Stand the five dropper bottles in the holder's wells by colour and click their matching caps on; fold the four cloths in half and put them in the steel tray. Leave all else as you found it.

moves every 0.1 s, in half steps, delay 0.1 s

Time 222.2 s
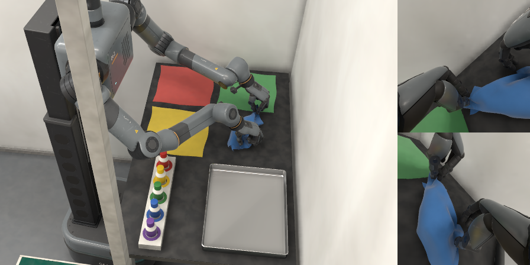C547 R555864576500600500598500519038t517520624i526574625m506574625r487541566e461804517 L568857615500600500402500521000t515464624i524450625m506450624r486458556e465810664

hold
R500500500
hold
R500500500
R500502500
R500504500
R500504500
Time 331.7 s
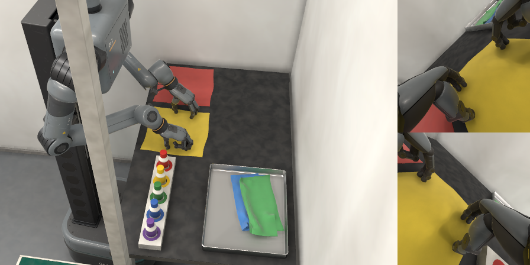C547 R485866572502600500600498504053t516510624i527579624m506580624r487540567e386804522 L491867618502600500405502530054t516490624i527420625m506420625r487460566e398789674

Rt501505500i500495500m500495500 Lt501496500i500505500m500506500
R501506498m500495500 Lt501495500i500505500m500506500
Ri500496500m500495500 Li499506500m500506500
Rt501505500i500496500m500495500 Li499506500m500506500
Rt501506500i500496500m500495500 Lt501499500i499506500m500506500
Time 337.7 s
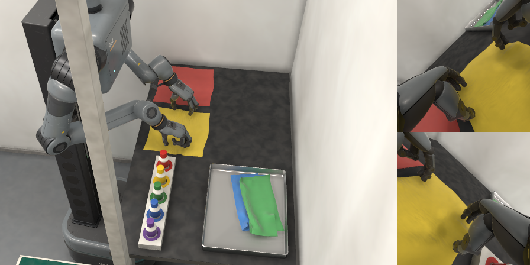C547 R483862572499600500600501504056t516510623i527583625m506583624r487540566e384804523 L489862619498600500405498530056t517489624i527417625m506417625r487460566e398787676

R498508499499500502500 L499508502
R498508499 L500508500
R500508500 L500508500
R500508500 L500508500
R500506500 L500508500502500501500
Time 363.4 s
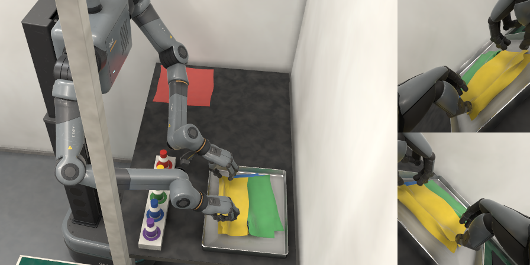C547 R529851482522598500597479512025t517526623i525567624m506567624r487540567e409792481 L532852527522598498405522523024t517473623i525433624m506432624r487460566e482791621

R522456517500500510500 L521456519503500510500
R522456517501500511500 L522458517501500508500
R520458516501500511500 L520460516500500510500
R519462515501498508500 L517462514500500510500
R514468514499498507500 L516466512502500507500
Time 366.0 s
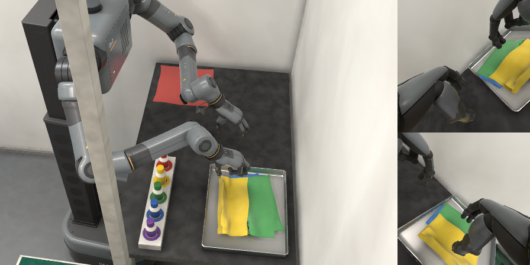C547 R533834518502600500599498510060t517508623i527585624m506585624r487540567e424796488 L536834565502600500403502525059t516491623i527415624m506415624r487460566e484786660

R493502548 L494502549500500503500
R493502541 L494500543500500503500e489486540
R494502533500502503500 L494500536500500503500
R494502526 L495502529
R497500520 L497502520
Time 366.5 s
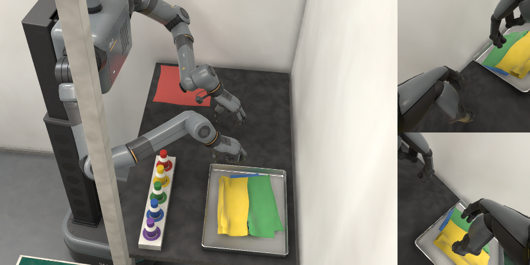C547 R531834529500600500600500510060t517508623i527585624m506585624r487540567e425798492 L535834577500600500403500525059t516491623i527415624m506415624r487460566e481784669

R497500513 L500500513
hold
L499500502
R500500500
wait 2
Le477526490
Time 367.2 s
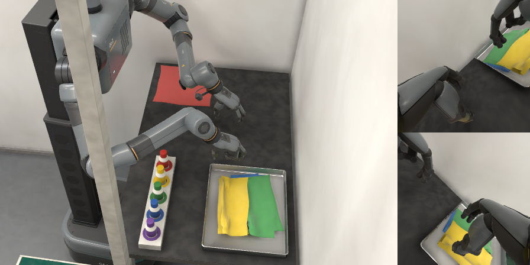C547 R531834532500600500600500509060t517508623i527585624m506585624r487540567e426799494 L534835580500600500403500525059t516491623i527415624m506415624r487460566e480783672

L501498498e452552477
Le441560468
Le437558460
Le435556453
L502500501e436550449
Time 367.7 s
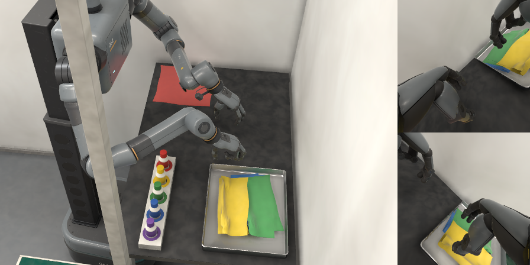C547 R531834532500600500600500509060t517508623i527585624m506585624r487540567e426799494 L534834580499600500403499525059t516491623i527415624m506415624r487460566e464798663

Le437544442
R500500500 Le437536437
Le458522456
L500500500
hold
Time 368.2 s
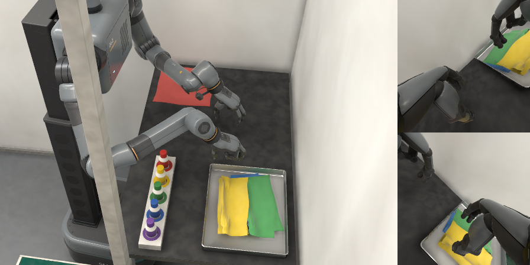C547 R531834532500600500600500509060t517508623i527585624m506585624r487540567e426799494 L534835580499600500403499525059t516491623i527415624m506415624r487460566e452806651

hold
hold
R499500502 L496502505
R496502502 L491504511500498500500
R493504505 L487506520
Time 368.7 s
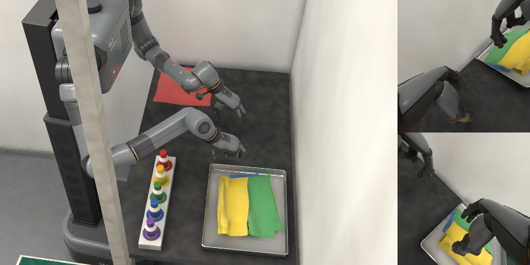C547 R531835532500600500600500509060t517508623i527585624m506585624r487540567e425799494 L534835581500600500403499525059t516491623i527415624m506415624r487460566e451806652

R492506507 L483510525500498500500
R493506509500498500500 L479516532500496500500
R490508510 L476516540500496500500
R488510511 L471520546500496500500
R487510513 L466522549500496500500
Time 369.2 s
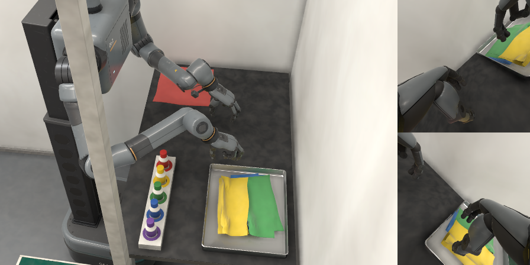C547 R528837534499600500599501510060t517508623i527585624m506585624r487540567e423800495 L529839589500600500402500522059t516491623i527415624m506415624r487460566e441805660

R484510513500498500500 L463524553500494500500
R484512513 L465524557500494500500
R484512513500498500500 L465524557500494500500
R484512513 L464526555500494500500
R484514513 L464526555500494500500
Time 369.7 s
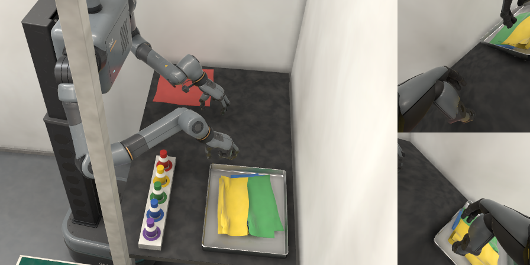C547 R524840538500600500599500512060t517508623i527585624m506585624r487540567e420801496 L519845605500600500401500516059t516491623i527415624m506415624r487460566e426801670

R486514514500498500500 L464524555500494500500
R486512514 L462524557500494500500
R484512513 L461526556
R483514512 L460524553500496500500
R484514510498498499500 L459522552
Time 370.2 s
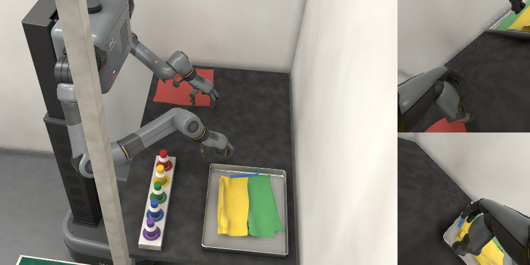C547 R520843542500600500599500513060t517508623i527585624m506585624r487540567e416802498 L508852620500600499401500512059t516491623i527415624m506415624r487460566e411793677

R483514512 L456522549501496498500e453462521
R483514512500500500500 L454522548e452460518
R486514512 L455520546
R487512510 L459518542502498501500
R485512509 L464518538
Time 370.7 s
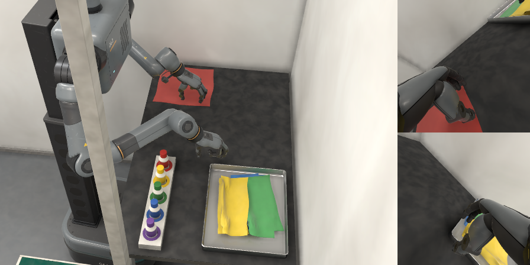C547 R516847545500600500599500513060t517508623i527585624m506585624r487540567e413803499 L496858634501600500400501510059t516491623i527415624m506415624r487460566e398782681

R488510508 L468516533500498500500
R489508507 L473514527
R491508505 L477516523500498500500
R493508505 L483518518
R495506503 L488518511
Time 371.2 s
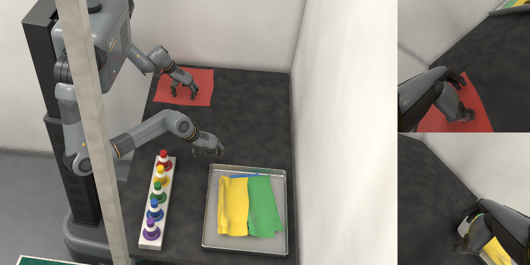C547 R513850547500600500599500513060t517508623i527585624m506585624r487540567e410803500 L489863642500600500400500508059t516491623i527415624m506415624r487460566e391778681

R496504502 L493514505
R497502500 L498510503
R497502500 L499504502
hold
hold
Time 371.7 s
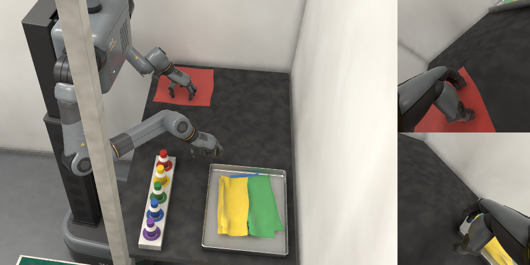C547 R512851548500600500599500513060t517508623i527585624m506585624r487540567e410803501 L487865643500600500400500508059t516491623i527415624m506415624r487460566e391778680

L500500500
hold
L500502500
L500504500
L500506500
hold
L500504500
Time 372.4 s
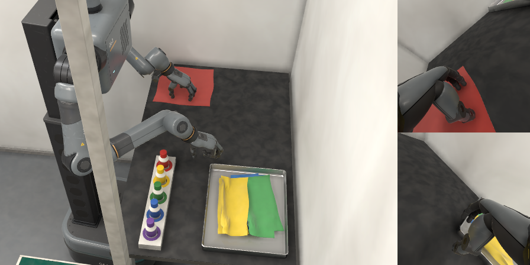C547 R512851548500600500599500513060t517508623i527585624m506585624r487540567e410803501 L487866643500600500400500508059t516491623i527415624m506415624r487460566e391778680

L500504500
L500504500
L500504500
L500506500
L500506497
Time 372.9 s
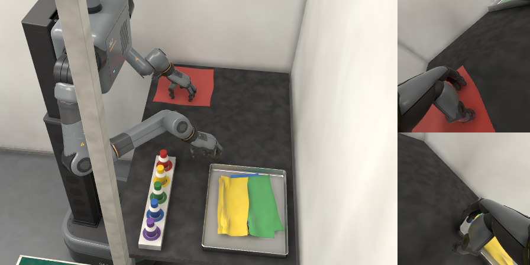C547 R512851548500600500599500513060t517508623i527585624m506585624r487540567e410803501 L488867643501600500400501508060t516492623i527415624m506416624r487460566e391779679

L499504492t501500500
L498504486m500499501
L499504476
L497504465i500500501
L499504453m500498501
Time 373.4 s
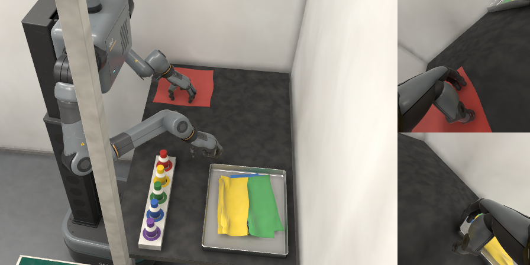C547 R512851548500600500599500513060t517508623i527585624m506585624r487540567e410803501 L487867639501600500400501507060t516492623i527415625m506416624r487460566e390781676

L500504446t502500501
L499504443
L497504439
L497504436t501499500i500499499
L497504436t501500500m500501500
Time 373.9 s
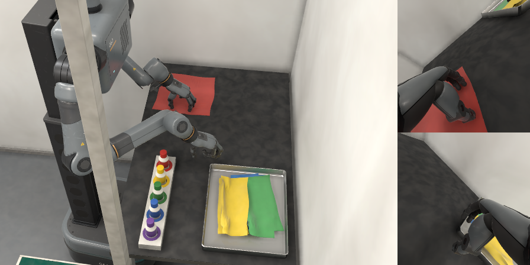C547 R512851548500600500599500513060t517508623i527585624m506585624r487540567e410803501 L487867626501600500400501507060t517492624i527416625m506415625r487460566e390786669

L499504438t501496500i500501500m500503500r500500499
L499504438t501492499i500503500m500505499r500500497
L499504438t501494499
L497504439t501496500r500500497
L498504442t501498500i500503500m500503500r500500497
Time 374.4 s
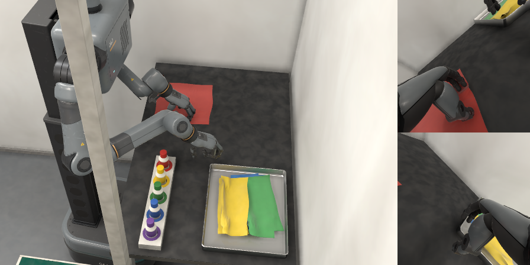C547 R512851548500600500599500513060t517508623i527585624m506585624r487540567e410803501 L487867608501600500400501508051t516486623i527418624m506419624r487460563e391792657

L500504446i500502500r500499498
L499504453t502499500r500499500
L497504459i500501500
L497504465r500500502
L500504472
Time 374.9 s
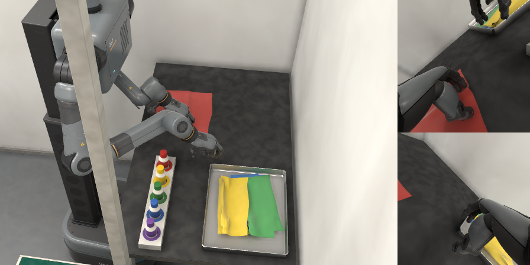C547 R512851548500600500599500513060t517508623i527585624m506585624r487540567e410803501 L487867597501600500400501508047t516485623i527421624m506422624r487459563e392795649

L499504479r500501502
L500504484
L497504490
Lr500500501
hold
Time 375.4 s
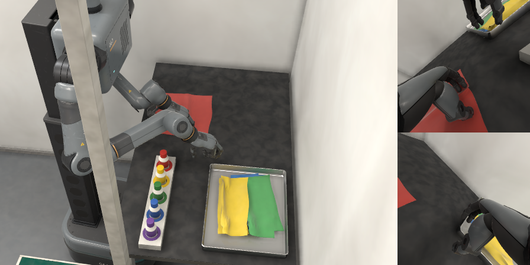C547 R512851548500600500599500513060t517508623i527585624m506585624r487540567e410803501 L487867593501600500400501508047t516485623i527421624m506422624r487460565e393796647

L498504499
Lr500500501
L498498499e504502508
L498492499e508502516
R498502503 L500484503e507500521
R495504509 L501478508t500503500i500498500m500497500r500500501e506498525
R491506518 L503482522t500506500i501494500m500493500e502494527
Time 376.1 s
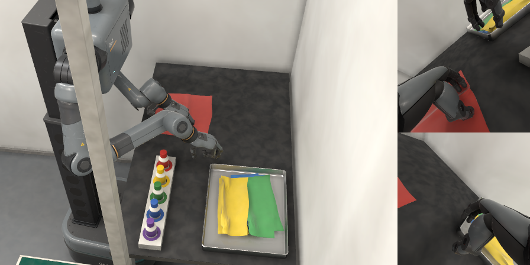C547 R512851549500600500599500513060t517508623i527585624m506585624r487540567e409804501 L487864594500600500400500508048t517485623i527420624m506422624r487460566e394796652

R484508526 L503488535e496490527
R480512535 L504492547
R479512542 L503494554i500499500
R477512545e492508519 L504496557500502500500
R475514547e491506521 L505496558
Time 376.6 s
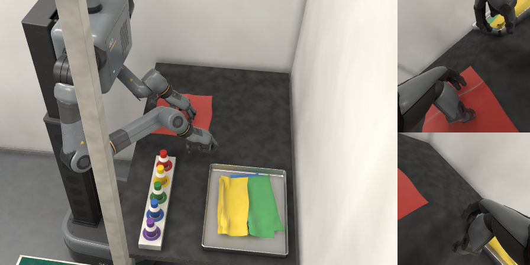C547 R506854558500600500599500513060t517508623i527585624m506585624r487540567e407805506 L488862607500600500400500508059t517491623i527415624m506415624r487460567e393792660

R474514548e490506525 L504496559
R476514550 L504498559500502500500
R474512551 L505498555
R474512551 L503500551
R473510553501502498500 L503502548
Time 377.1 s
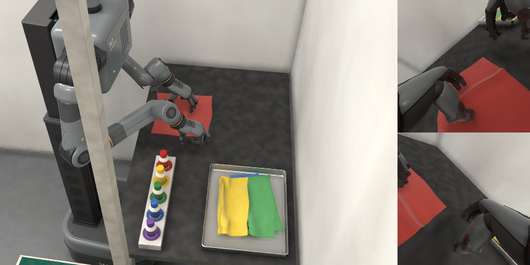C547 R500857571500600500599500513060t517508623i527585624m506585624r487540567e405807512 L489861621500600500400500510059t517491623i527415624m506415624r487460567e392787669

R473508553 L504502547
R474508551 L504502544500502500500
R476508550e498504524 L502504542
R477506548e510504513 L502504540
R478506544502502501500e519502505 L503504535
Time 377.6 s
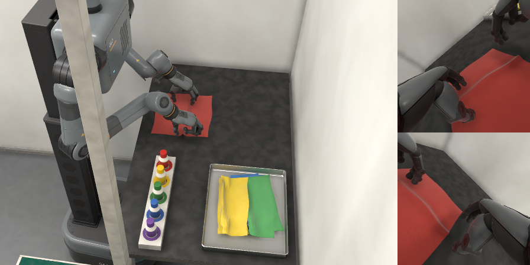C547 R493860587501600500599499512060t517508623i527585624m506585624r487540567e403808521 L490862635500600499401500511059t517491623i527415624m506415624r487460567e393781678

R482506539e514502508 L502502532
R484508533 L502502530
R486510527 L501506521500502500500
R488514521 L500512516
R493516512 L501514508
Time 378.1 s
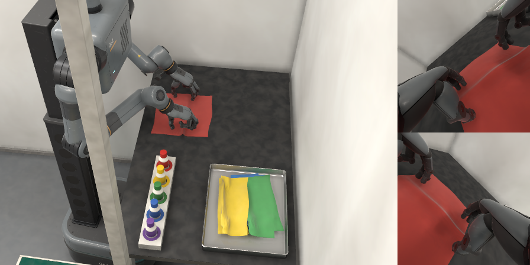C547 R488862596500600501599500511060t517508623i527585624m506585624r487540567e405809524 L490863642500600499401500511059t517491623i527415624m506415624r487460567e393779681

R496518505 L500516503
R498514503 L500514500
R499510502 L500508500
L500504500
hold
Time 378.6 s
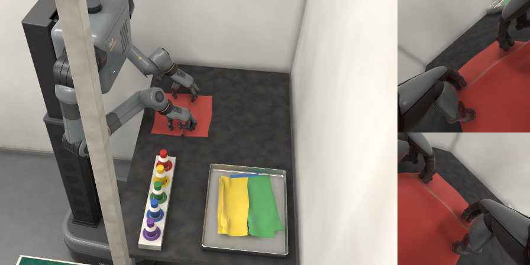C547 R488865596500600501599500511060t517508623i527585624m506585624r487540567e405809525 L491866642500600499401500511059t517491623i527415624m506415624r487460567e394780680

R500500500
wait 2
R500502500 L500504500
R500506500 L500506500
R500508500 L500506500
R500506500 L500508500m500500501
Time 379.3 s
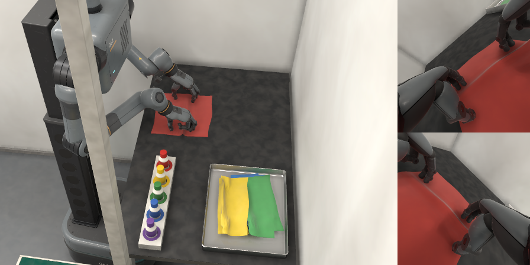C547 R488867596500600501599500511060t517508623i527585624m506585624r487540567e405809525 L491867642500600499401500511060t517491623i527415624m506415624r487460567e394780680

R500506500 Lm500499501
R500508500
Lt500500501
hold
Lm500498501
R500508500m500501501 L497508500500500500500
hold
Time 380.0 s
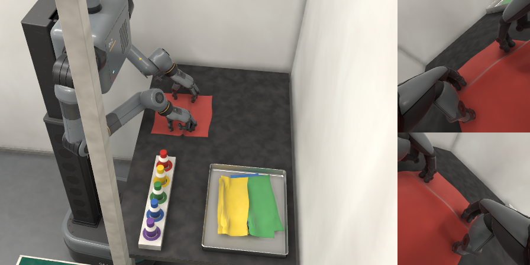C547 R488867597500600501599500511060t516508623i527585624m506585624r487540567e405809526 L491867642500600500401500511059t517492624i527415624m506416624r487460567e394780680

Lm500498501
Lm500498501
R500508500499500502500t501501501 L500508500
hold
Rm500502501
Rt501503500i500497500m500498500 Lt500499499i500503500m500502500
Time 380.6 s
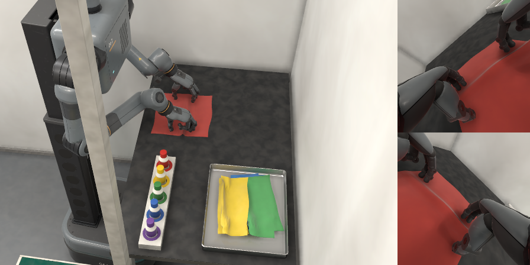C547 R488867597500600500599500511060t516508624i527585624m506584625r487540567e405809526 L491867642501600500401501511059t517491624i527415624m506416625r487460567e394781680

Ri499494500m500495500 Lt500497500i499505500m500505500
Lt500496500i499505500
R498508499t500504500i500495500 Lt500495500i500505500m500505500
Ri500495500m500495500 Li500505500m500505500
Ri500495500m500495500 Li500505500m500501500
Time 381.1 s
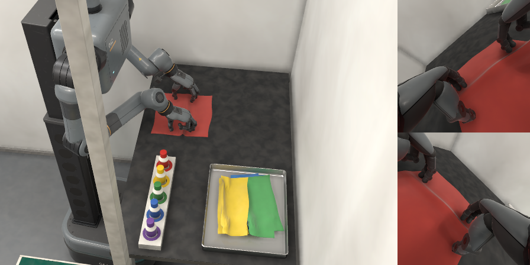C547 R488867597500600500599500511055t516508624i526577624m506583625r487540567e405809526 L491867642501600500401501511055t517492624i526422624m506417625r487460567e394781680

Ri500495500m500499500 Lt501500500i500505500
Rt501505500i500496500 Li500505500
Ri500496500 Li500505500
Rt501500500i500496500 Li500504500
Ri500496500 Li500504500
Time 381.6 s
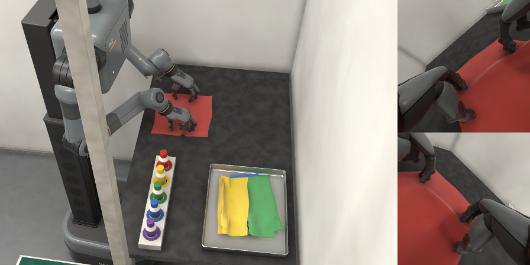C547 R488867597500600500599500511052t516508624i526571625m506583625r487540567e405809526 L491867642501600500401501511052t517492624i526429625m506417625r487460567e394781680

Ri500496500 Li500504500
Ri500495500 Li500505500
R498510499 Li500505500
Ri499494500m500501500 Li499505500
Rt501507500i500496499m500497500 Li499506500
R497508498t501519499i499491498m500492499r500500497 Lt500488499i500506498m500505499r500500499
Rt502529496i499486496m500486497 Lt501477498i499511497m500510498r500500497
Rt502531495i499485496m500487497r500500497 Lt502469495i499516495m500515497
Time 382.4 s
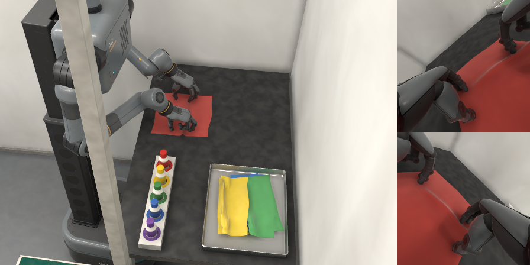C547 R488867597500600501599500511043t516511624i525565624m506577624r487541565e405809526 L491867642501600499401501511044t517488623i525435625m506421624r487460566e393781680

Rt503530494i499488497m500489498r500500497 L499508502t502471494i499514496m500513497r500500497
Rt502519495i499490498m500490499r500500497 Lt502476494i499511497m500511498r500500497
R506506499t502515496i499490498m500492499r500500497 Lt501486496i499509499m500509499r500500497
R501508498t501511496i499491498m500491498r500500497 L502504501t501488496i499509498m500507499r500500497
Rt501513495i499490497m500491497 Lt501486495i499511497m500506499r500500497
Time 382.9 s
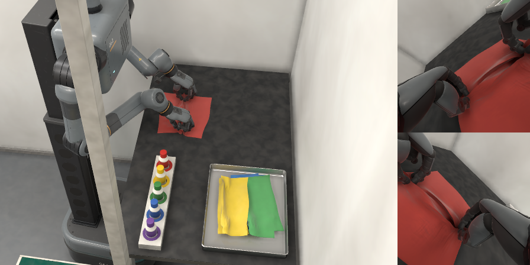C547 R488867597500600501599500511003t518537620i524550622m506563622r487541561e405809526 L491867642500600499401501511003t518465620i524450622m506439621r487460561e394781680

Rt501515495i499489497m500490498r500501497 L499508502t502483494i499512496m500505499
Ri499490497m500490497 Lt502483494i499513496m500505499r500499498
Rt501517494i499489497m500489497 Lt502481493i499514495m500504499r500499498
Rt501518493i499489496m500488496r500501499 Lt502479493i499515495m500504500
Rt502520492m500488496 Li499515494m500504500r500499499
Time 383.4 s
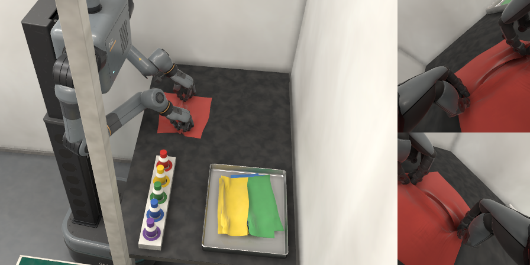C547 R488867597500600501599500511001t518536621i523545623m506560623r487542557e405809526 L491867642501600499401501511001t517466621i524452624m506446620r487459558e394781680

Rt502521492i499489495m500488496r500501499 Lt503477492
Rm500488496 Lt503477491m500505498r500499499
R498508496t502522492m500487496 L497510500t504476491r500499499
R498504496t502523491m500487495 L497504500m500505499
R499498494 L498500499m500504499
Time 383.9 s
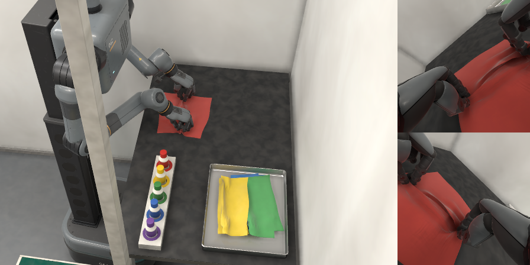C547 R488867597500600501599500511000t517535622i523544623m506559624r486543556e405809526 L491867642501600499401501511000t516465622i524451624m506448621r486457556e394781680

R501492496 L500494500t504476490
R502488497t503524491m500486494 L501488498t504475490m500505498
R502484497 L502484497
R504484495 L502482497
R505484497t504522491 L505482497
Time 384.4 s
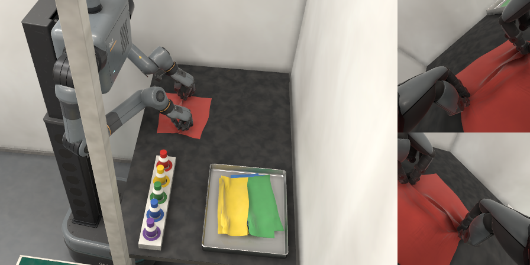C547 R488863596500600500599500511000t515539622i523546623m506548619r486543556e405809525 L491864641500600499401501511000t516465622i524451624m506449621r486457556e394779681

R505484497t505521491m500497499 L508484496
R505484497 L507486495
R507484495 L507486495
R505486497m500497499 L505486497
R504488498 L505488497
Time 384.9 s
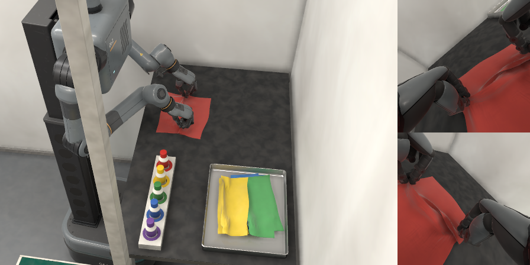C547 R490859595500600500599500511000t515539622i523546623m506547620r486543556e405809525 L493859640500600500401500511000t516465622i524451624m506449621r486457556e395779682

L502494497
R501498498t504521491i499491495
hold
R500500500i499491495 L500500500
R498504503500502500500t503511495i500500499m500503501r500499502
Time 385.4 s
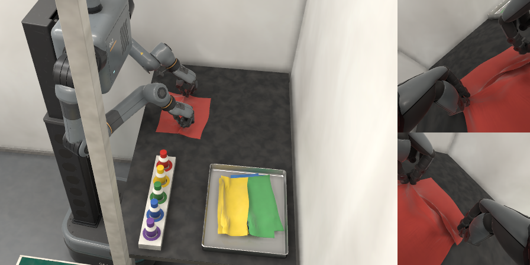C547 R490858594500600500599500511000t516541621i524548624m506548620r486543556e405809525 L493859640500600500401501511000t516465622i524451624m506449621r486457556e395779683

R496506505t501494500i501511501m500516503r500498506
R496508505500504500500t500479502i502524501m500521504r500499507
R496508505500504500500t500476503i502519501m500517503r500500507
R496508505500504500500t500483502i501515500m500514502r500499505
R495508503500504500500i501507500
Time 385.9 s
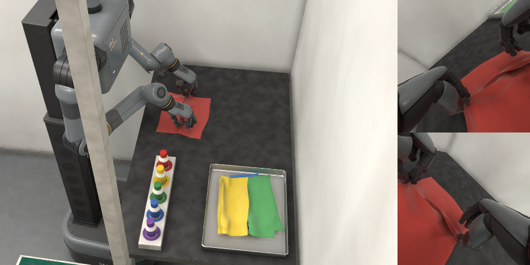C547 R490860596500600500600500508033t516521623i526571625m506570624r487541565e405809527 L494858640500600500401501511000t516465622i524451624m506449621r486457556e395779683

R495508503500504500500m500505500
R498508503m500501500
R499510502i500500499
R499510502498502499500
R500510500t500501500i500499500
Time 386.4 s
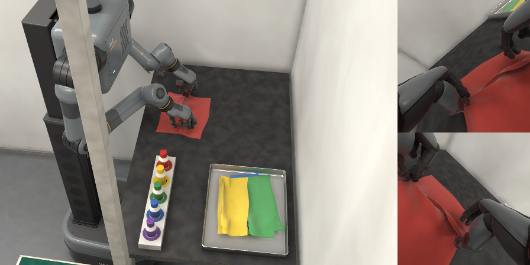C547 R489863596500600500600500505039t516519623i526574624m506574625r487540566e404809528 L494859640500600500401500511000t516465622i524451624m506449621r486457556e395779683

R500510500
R500510500
R499510502
R499508502
R500506500500502500500
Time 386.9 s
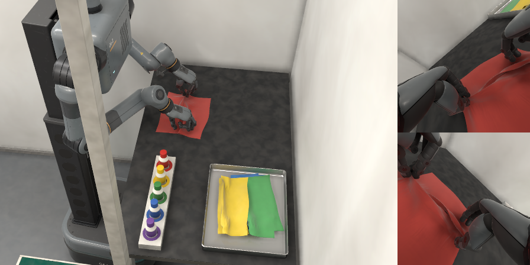C547 R489865597500600499600500505038t516520623i526574625m506574625r487540566e405809528 L494859640500600500401500511000t516465622i524451624m506449621r486457556e395779683

R500504500
hold
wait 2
R498502499
R498504499
R500504500
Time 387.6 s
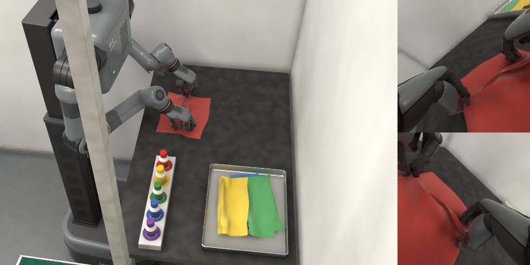C547 R488866597500600499600500504038t516520623i526574625m506574625r487540566e404809529 L494859640500600500401500511000t516465622i524451624m506449621r486457556e395779683

R500504500
R500504500
R500506500
hold
Rt501500501
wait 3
Rt501503500i500497500m500498500
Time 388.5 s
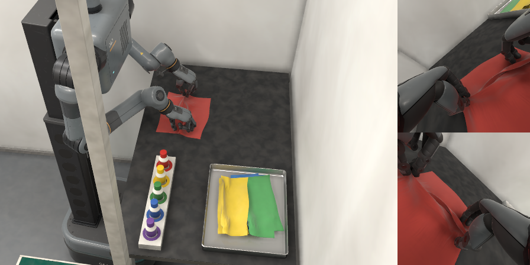C547 R489866597500600500600500504038t516519624i526574625m506574625r487540566e405809529 L493859640500600500401501511000t516465622i524451624m506449621r486457556e395779683

R498504499t501506500i499494500m500495500
Rm500495500
R501504498t501506500i499494500m500494500
Rt501507500i499494500m500494500
Rt501503500i499494500m500494500
